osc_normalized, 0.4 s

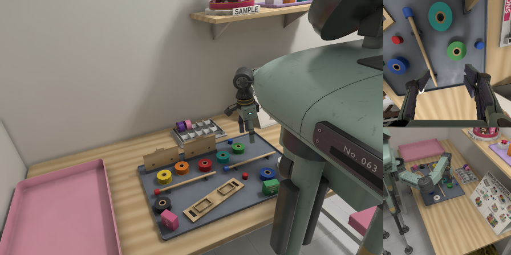R 623 -58 105, -1 -12 -99, 99 -15 0, 75. Base. Camera -148 392 668, 83 -23 -51, -30 -95 -7

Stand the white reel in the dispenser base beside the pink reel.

[-0.468, -0.279, -0.066, -0.452, 0.083, -0.089, -0.24, 0.000, 0.000, 0.000]
